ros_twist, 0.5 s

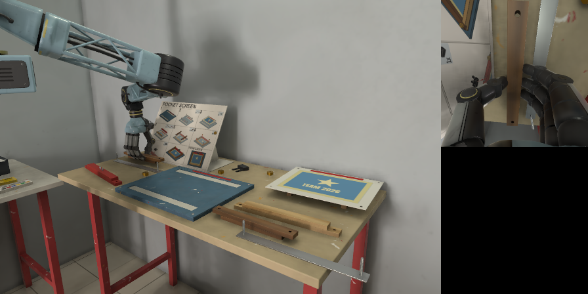R 567 482 42, 6 -3 -100, -93 -37 -5, 24, tips 0 -25 175, 30 22 178, 0 22 178, -30 23 178. Camera 168 -948 433, 48 84 -25, 86 -50 -2

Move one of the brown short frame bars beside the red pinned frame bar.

twist: {linear: {x: -0.167, y: -0.032, z: 0.099}, angular: {x: -0.01, y: 0.00, z: -0.07}}
gripper: {position: 0.009}
thumb: {thumb_x: 0.000, thumb_y: 0.000, thumb_z: 0.000}
index: {index_x: 0.000, index_y: 0.000, index_z: 0.000}
middle: {middle_x: 0.000, middle_y: 0.000, middle_z: 0.000}
ring: {ring_x: 0.000, ring_y: 0.000, ring_z: 0.000}
